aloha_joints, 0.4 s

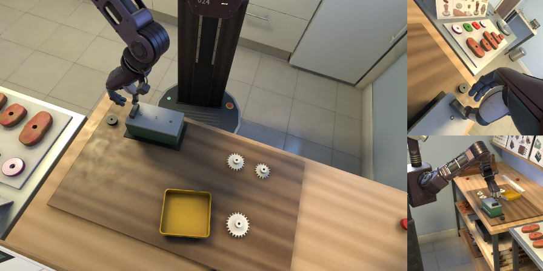R joints 128 27 -142 111 -78 77 -24, 453 -189 135, 0 15 -99, -2 -99 -15, 17, tips 13 26 103, 20 56 105, 5 55 105, -8 34 55, -18 33 50. Torso joints 612. Base. Camera 818 -13 665, -48 4 -88, -8 99 9
[2.227, 0.478, -2.482, 1.934, -1.366, 1.346, -0.420, 0.21, 0.013, 0.026, 0.103, 0.020, 0.056, 0.105, 0.005, 0.055, 0.105, -0.008, 0.034, 0.055, -0.018, 0.033, 0.050, 0.612, 0.000, 0.000, 0.000]

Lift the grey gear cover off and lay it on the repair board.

[2.181, 0.446, -2.478, 1.892, -1.309, 1.333, -0.308, 0.29, 0.013, 0.021, 0.105, 0.020, 0.057, 0.106, 0.005, 0.057, 0.105, -0.009, 0.034, 0.055, -0.018, 0.033, 0.050, 0.613, 0.000, 0.000, 0.000]
